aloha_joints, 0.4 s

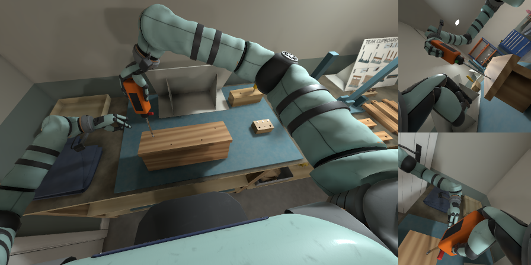R joints 90 25 -58 81 115 -79 34, 455 118 307, -21 7 -97, 41 91 -3, 35, tips 10 13 104, 19 59 105, 8 61 107. L joints 24 49 -16 88 146 -75 -56, 469 209 154, 13 -63 -77, -16 75 -64, 0, tips 18 -37 68, 15 -39 104, 5 -36 63. Torso joints 299. Base. Head -10 52. Camera 101 -12 596, 55 -11 -83, -17 -98 1
[0.428, 0.863, -0.287, 1.540, 2.549, -1.310, -0.977, 0.00, 0.018, -0.037, 0.068, 0.015, -0.039, 0.104, 0.005, -0.036, 0.063, 1.573, 0.437, -1.015, 1.419, 2.006, -1.380, 0.588, 0.43, 0.010, 0.013, 0.104, 0.019, 0.059, 0.105, 0.008, 0.061, 0.107, 0.299, 0.000, 0.000, 0.000, -0.176, 0.908]

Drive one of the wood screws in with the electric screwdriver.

[0.431, 0.864, -0.287, 1.537, 2.551, -1.312, -0.975, 0.00, 0.018, -0.037, 0.068, 0.014, -0.040, 0.105, 0.005, -0.036, 0.063, 1.550, 0.434, -1.033, 1.435, 1.975, -1.364, 0.593, 0.24, 0.018, 0.060, 0.082, 0.017, 0.028, 0.092, 0.005, 0.036, 0.097, 0.298, 0.000, 0.000, 0.000, -0.173, 0.907]
